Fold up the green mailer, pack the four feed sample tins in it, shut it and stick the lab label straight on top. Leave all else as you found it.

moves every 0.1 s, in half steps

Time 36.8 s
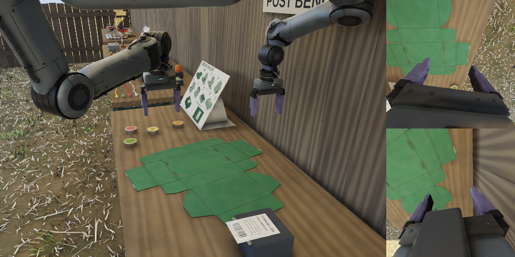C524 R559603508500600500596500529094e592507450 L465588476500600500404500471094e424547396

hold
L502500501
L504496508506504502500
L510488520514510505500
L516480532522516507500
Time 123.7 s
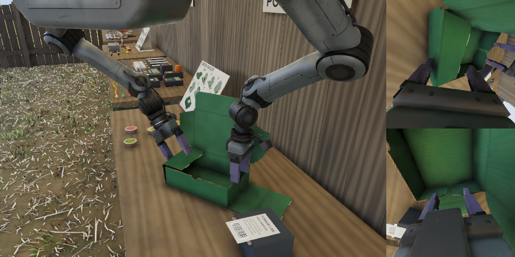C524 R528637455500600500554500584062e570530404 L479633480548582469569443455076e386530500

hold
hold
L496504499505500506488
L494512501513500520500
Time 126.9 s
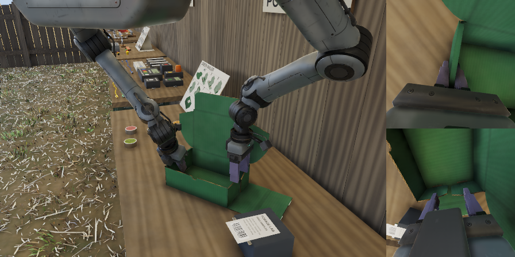C524 R528637455500600500554500584062e570530404 L479650489526588540584500446014e411535497

hold
hold
hold
L503524502505502496510
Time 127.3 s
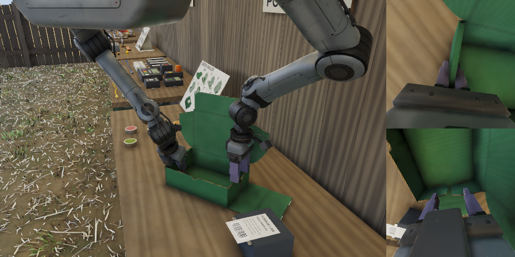C524 R528637455500600500554500584061e570530404 L479650489526588540584500446021e411536496

L503524502505502496508
hold
hold
L501510506507498498500
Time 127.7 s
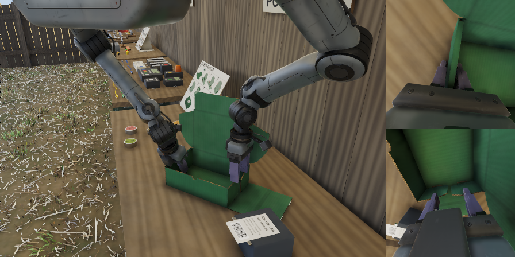C524 R528637455500600501554500584061e570530404 L479651489526589537583499445022e410536497

L499490502504498501500
L499480502503498500500
L501486498
L498496499503500500500
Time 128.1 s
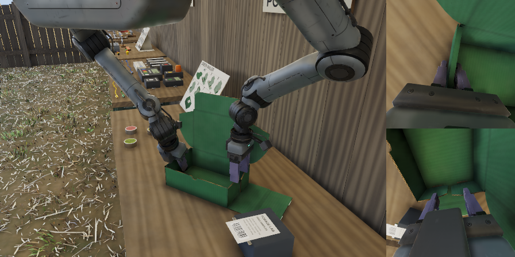C524 R528637455500600501554500584061e570530404 L479648489525589538584500446022e409535498

hold
hold
hold
hold
L493474492486500509500
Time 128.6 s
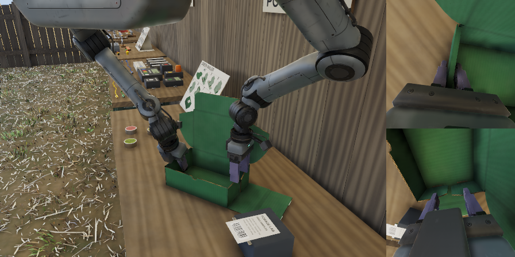C524 R528637455500600501554500584061e570530404 L479647489524590537584501445022e409535498

L488444486472500517500
L485426486470500520500
L489426479469500521500e490492507
L502456471469500521500
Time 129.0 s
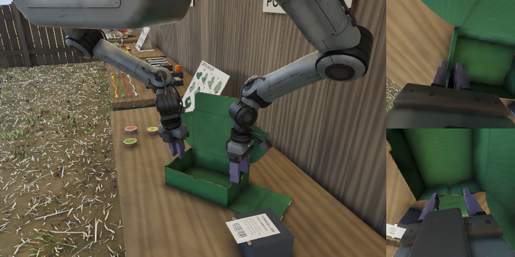C524 R528637455500600501554500584061e570530404 L477632485511598516584500445022e403533500

L514494465470500520500
L510518467475500516500
L499526484484500511500
R499514492497500500500 L495528494
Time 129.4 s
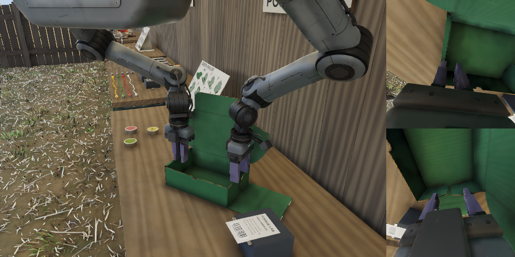C524 R528637455500600500554500584061e570530404 L479636480501600500584500445022e412535497

L497524498498500503500
L495526496
L494528498
L494530498500500497500
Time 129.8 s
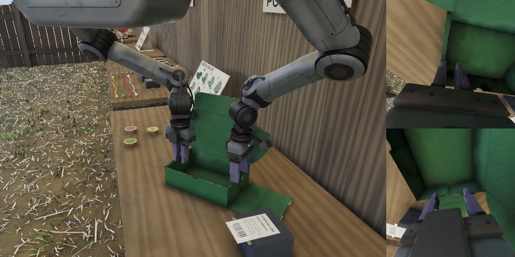C524 R528637455500600500554500584062e570530404 L479636480499600500584501445022e414535496

hold
hold
R505492481499504502460 L494500498
R512472471499512502460 L500474493
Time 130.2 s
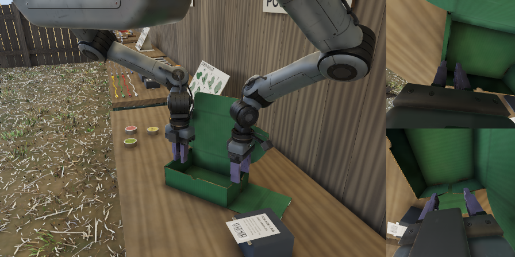C524 R528636454500600500555500583063e571530403 L479636480498600501584502445022e414535496

R518470473500522500460 L533476473
R525482481500532500460 L564498458
R531492476498536499460 L555544461
R531498473498536499469e516488472 L528580476
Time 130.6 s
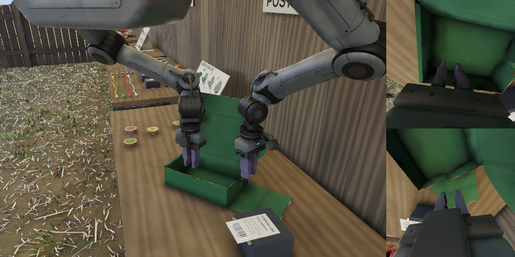C524 R535631447500600499574500567022e575528396 L489639472500600500584500445022e422537492

R527502475500536500500 L508588493
R530502477500536500500 L503576500
R533506477500536500500 L500560503
R530512480500536500500 L499544502
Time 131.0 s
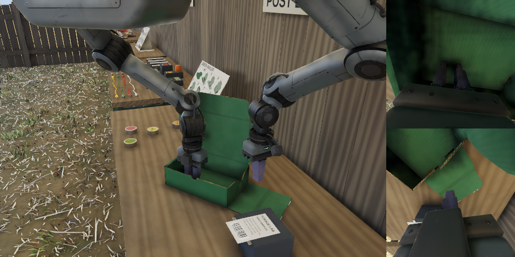C524 R541632442500600499590500544000e578526389 L489654472500600500584500445022e428541484

R529518482500536500500 L499524502
R531520483500536500500
R532522484500536500500
R531524486500536500500
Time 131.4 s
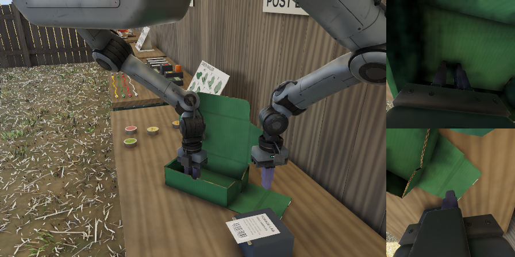C524 R547637439500600499598501517000e578526384 L489654472500600500584500445022e429541484

R532524484500536500500
R529524485500536500500
R529524485500536500500
R531524486501536498500 L500518500
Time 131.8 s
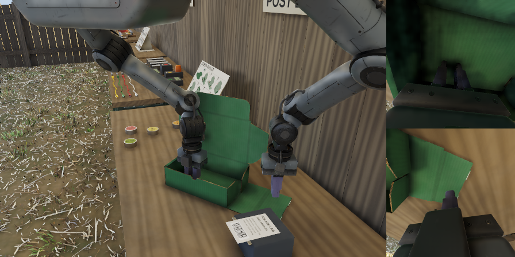C524 R553642436499600499600501493000e577527380 L489654472500600500584500445022e429541484

R531522486501536498500
R529522485500536500500e498502493
R532524484500536500500
R531524486500534500500
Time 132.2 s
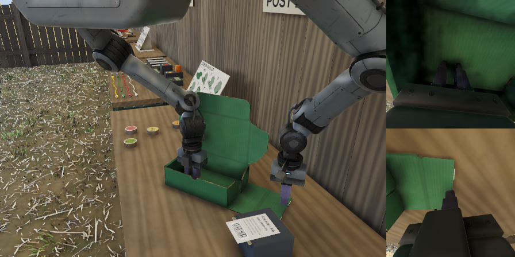C524 R560647433500600500594500466000e576528378 L489654472500600500584500445022e429541483

R528524483500536500500
R530520487500534500500
R518514489500520500500
hold
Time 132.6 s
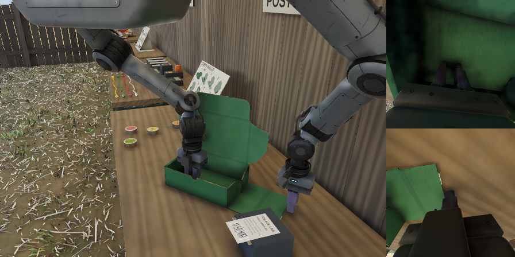C524 R565652431499600500584501446000e575530376 L489654472500600500584500445022e429541484

hold
R503498500
R503500500
R501514498
R500524500500500497500
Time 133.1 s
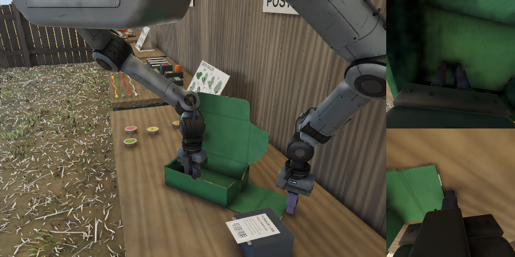C524 R565654431500600500584500445000e574531377 L489654472500600500584500445022e429541483

R494518501
R492504504
R491502506
R487502508
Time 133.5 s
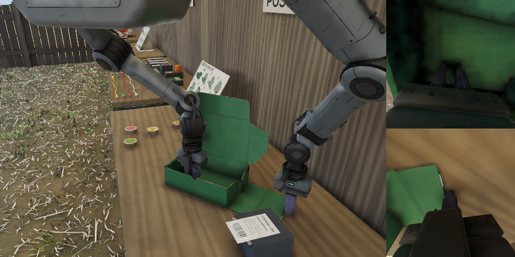C524 R564655431501600499584499445000e573532378 L489654472500600500584500445022e429541484

R487500508
R492496504
R496488502
R495480504
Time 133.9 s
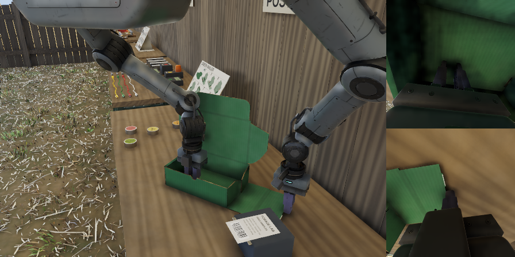C524 R563653432501600499584499445000e573532378 L489654472500600500584500445022e429541484

R492470504
R488462509
R482456511
R475454516
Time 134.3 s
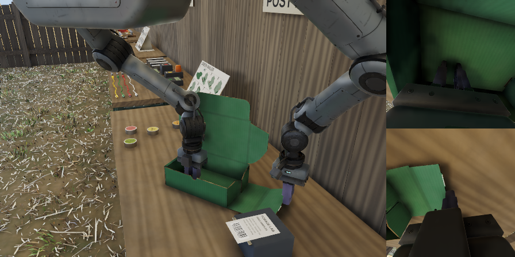C524 R561645433502600499584498445000e575529376 L489654472500600500584500445022e429541484

R467456520e511488506
R462460524
R461472525
R461486525
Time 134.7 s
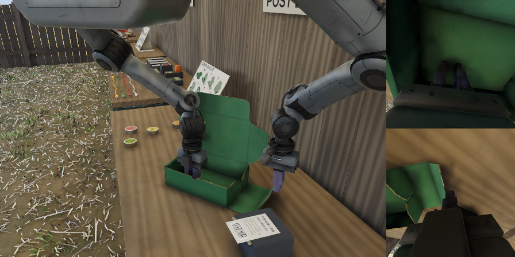C524 R554637438501600499584498445000e577528378 L489654472500600500584500445022e429541484

R462496524
R462500524502500501540
R465486523502500501540
R465472523500500500540
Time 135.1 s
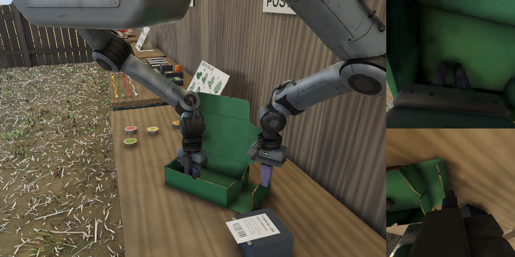C524 R546635443501600500584499445000e574531381 L489654472500600500584500445022e429541484

R469468521500500500540
R471472518500500500540
R476478515500500500540
R479484514500500503540
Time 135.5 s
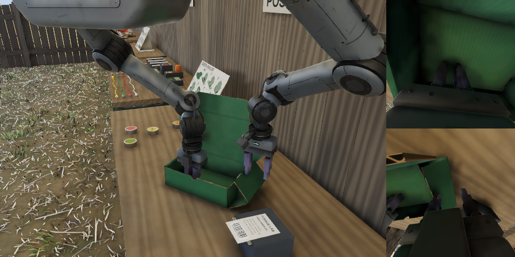C524 R540630447501600500584499445058e573532385 L489654472500600500584500445022e429541484

R479490514504500505532
R479498514507500510500
R480506513509500514500
R480512513511500518500
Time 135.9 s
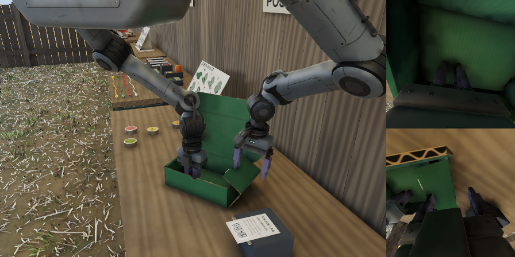C524 R535630450492600505583510446082e572533384 L489654472500600500584500445022e429541484

R476520515514500521500
R472528517514500521500
R475532516514500521500e493508492
R479530514513500520500
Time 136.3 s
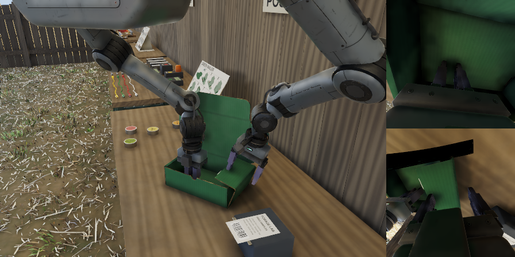C524 R529636454476596516580529448082e571534381 L489654472500600500584500445022e429541484

R490518507507500510500
hold
R501502498
R502502497500500500474
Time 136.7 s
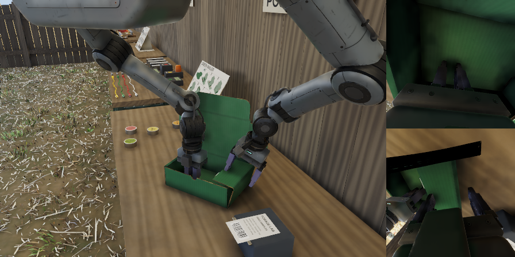C524 R528637455473595518579533449082e571535381 L489654472500600500584500445022e429541484

hold
hold
R501502498
hold
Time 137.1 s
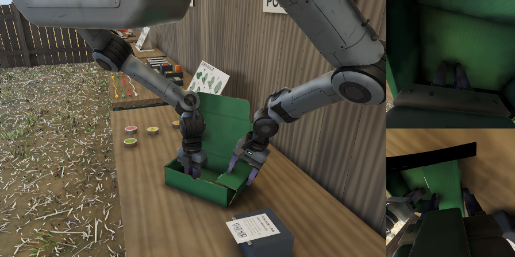C524 R528637455472594518579533449061e571535380 L489654472500600500584500445022e429541484

hold
hold
hold
R483500509495500494500
R468502519491500486500
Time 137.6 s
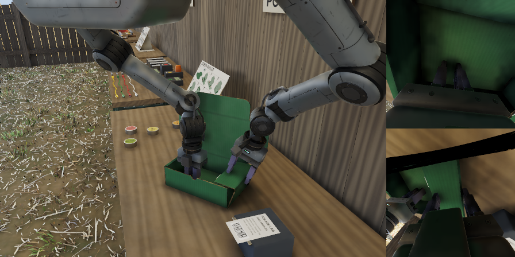C524 R526637456476596516580529448057e570535382 L489654472500600500584500445022e429541484

R475512516492500474500
R494526505495502466500
R503534500501502463500
R507534498504502465500
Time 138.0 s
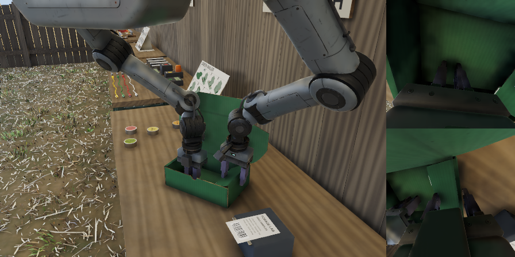C524 R524642458500599514584508446056e564540388 L490654472500600500584500445022e429541484

R512534491510502470500
R518530489517502475460
R521524486517502481460e511492496
R521518489518500486460
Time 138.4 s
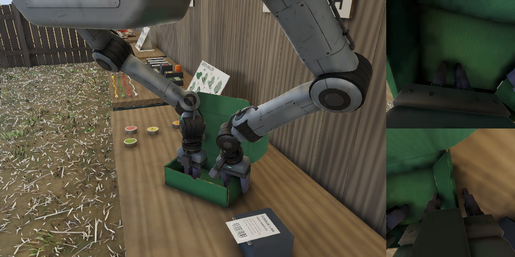C524 R527648456517595525584500445057e563541388 L490654472500600500584500445022e429541484

R516508492512500491500
R509500494502500497460
R504496498500500500462
hold
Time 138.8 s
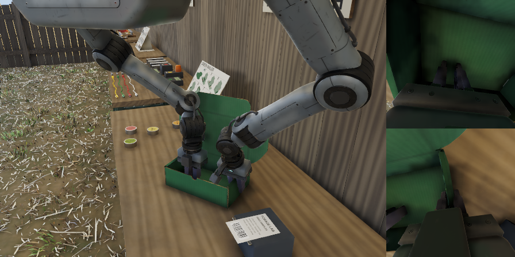C524 R528649455518594529584500445015e564540387 L490654472500600500584500445022e429541483

R505496496
R501494498
hold
hold
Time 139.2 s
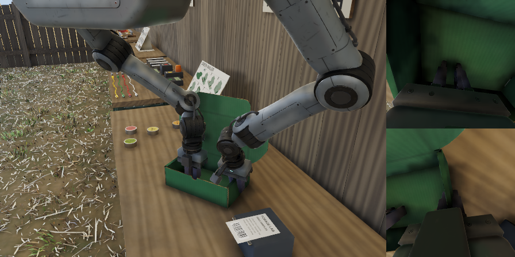C524 R528649455519594528584500445013e564540387 L490654472500600500584500445022e429541484

hold
hold
hold
hold
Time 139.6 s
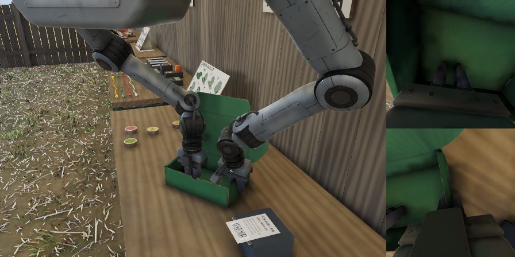C524 R528649455519594528584500445013e564540387 L490654472500600500584500445022e429541484

hold
hold
hold
hold
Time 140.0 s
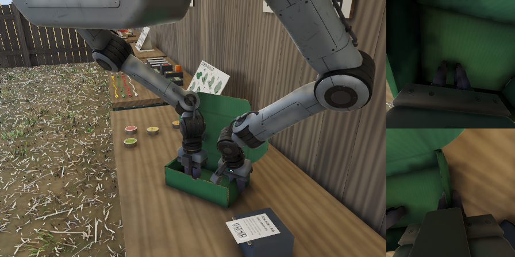C524 R528649455519594528584500445012e564540387 L490654472500600500584500445022e429541484

hold
hold
R504502505513500492507
R507510510525500484500
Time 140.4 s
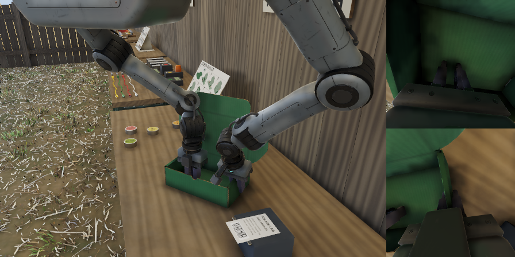C524 R528649455521592533584500446013e564540387 L490654472500600500584500445022e429541484

R509516512529500479500
R507524510526500482507
R505530506514500491507
R503528502
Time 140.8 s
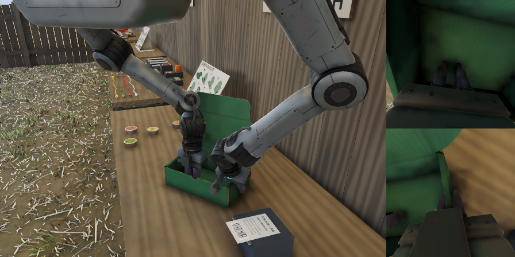C524 R529650457529585544584500445014e562541391 L490654472500600500584500445022e429541484

R502526501
hold
hold
hold
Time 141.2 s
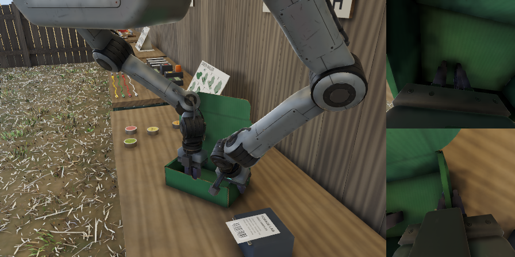C524 R529650457529585544583500445014e562541391 L490654472500600500584500445022e429541484

hold
hold
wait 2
R502520501502498497510
R502520501502498497508
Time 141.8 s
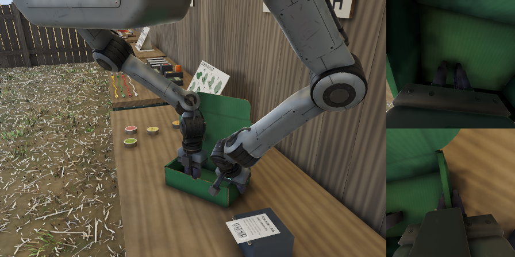C524 R529650457529585544584500445014e562541391 L490654472500600500584500445022e429541484

hold
hold
R502520501505500496500
R504518501
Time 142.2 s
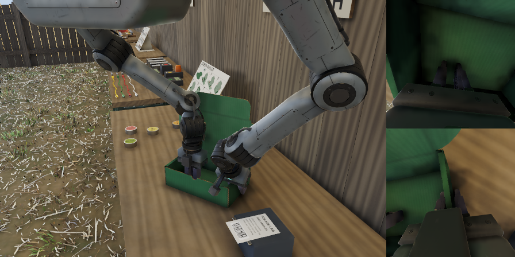C524 R529651457528585544584501446022e562541391 L490654472500600500584500445022e429541484

R503512500500502497500
R502494497490502503500e510494497
R502480497488502506500
R504484498493500502500
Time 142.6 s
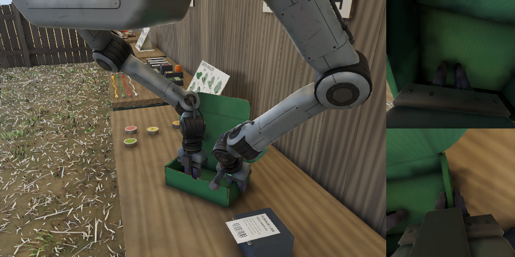C524 R529648457525589539584500445022e565540389 L490654472500600500584500445022e429541484

R502496494497500500500
hold
hold
hold
hold
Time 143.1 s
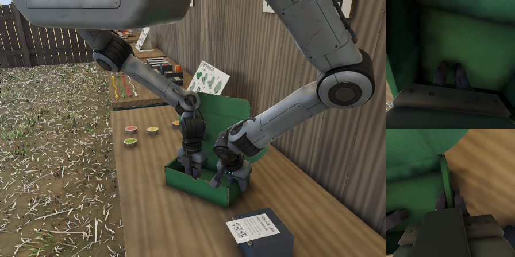C524 R529648457525589538584500445022e565539389 L490654472500600500584500445022e429541484

R500502497
R501504496
hold
hold
hold
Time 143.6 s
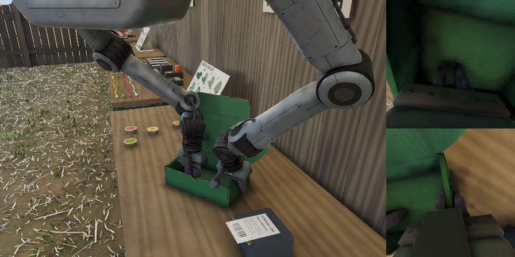C524 R529648456525589538584500445022e565539389 L490654472500600500584500445022e429541484

R496472495487500508500
R492444491475500516500
R499432494472500517500e509494472
R501432496472500517500e497504488
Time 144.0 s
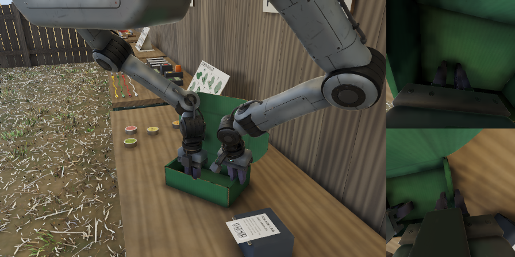C524 R527639455516595525584500445022e567538384 L490654472500600500584500445022e429541484

R498446503472500517500
R482480511471500518500
R475508513472502517500
R482522507478502513500
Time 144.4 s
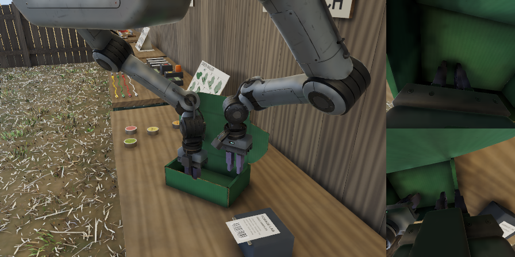C524 R524633457504600506584500445022e560543390 L490654472500600500584500445022e429541484

R496526499487500508500
R502526497
R502524497
R504528495
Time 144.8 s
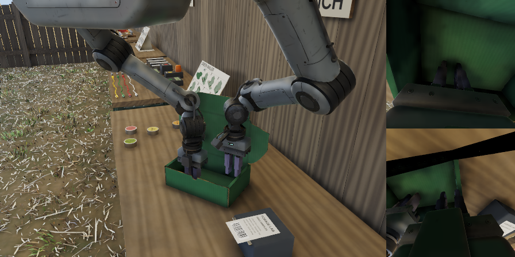C524 R523636458500600500584500445021e557544394 L490654472500600500584500445022e429541483

R505528494
hold
hold
hold
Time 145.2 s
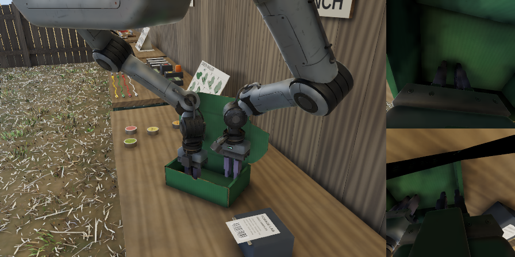C524 R523639458500600500584500445021e557545394 L490654472500600500584500445022e429541484

hold
R502474497 L497476500
R498448499498498499500 L497434500
R500454497500484500500 L500400503
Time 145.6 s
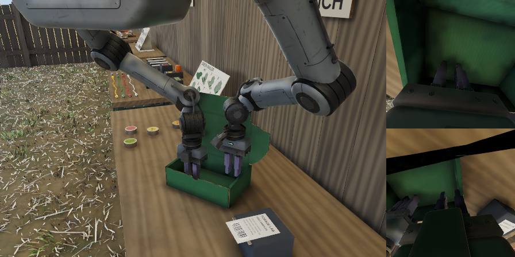C524 R523635457500600500584500445022e557544394 L489650472500600500584500445022e426540487

R508478486500470500500 L495398506500500500540
R514492475500464500500 L478430513504498498540
R513494477500462500500 L454468528508496499540
R506494479500462500500 L439484537510494497540
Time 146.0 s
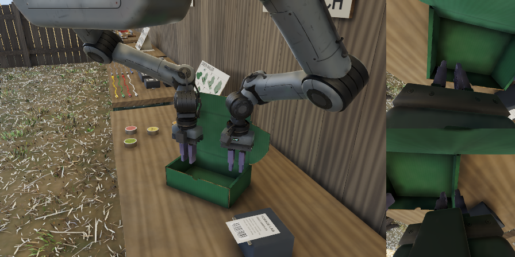C524 R525630454500600500595500469022e562541391 L484632475501600503584501447023e417536495

R504492478500462500500 L438486538511496496540
R504492478500462500500e521482496 L440490540511496496540
R500494477500462500500 L443492542511496496528
R496494479500462500500 L443494545510496497500
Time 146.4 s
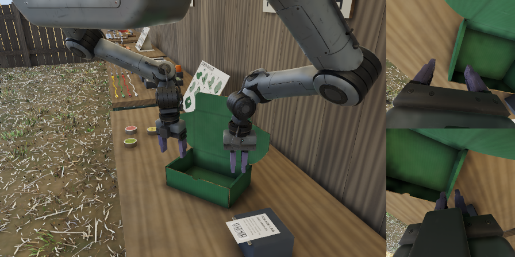C524 R526628449501600500600499498022e566538389 L471629484505599511586502450079e401533500

R491494478499462502500 L443496545507496498500
R490492480497464500500 L446500547505496496500
R487492480498464499500 L448502551505498496500
R482494481500462500500 L448502551507498498500
